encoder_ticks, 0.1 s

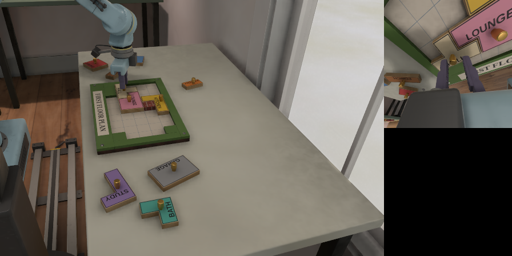R joints 16 57 -61 112 46 64 -18, 323 -396 56, -1 0 -100, -95 33 1, 26. Torso joints 526. Base. Camera -656 -313 537, 78 -26 -57, -29 -96 4
2228,2696,1356,3321,2576,2771,1839,26,526,0,0,2048

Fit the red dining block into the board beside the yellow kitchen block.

2207,2681,1341,3310,2543,2791,1869,26,526,0,0,2048
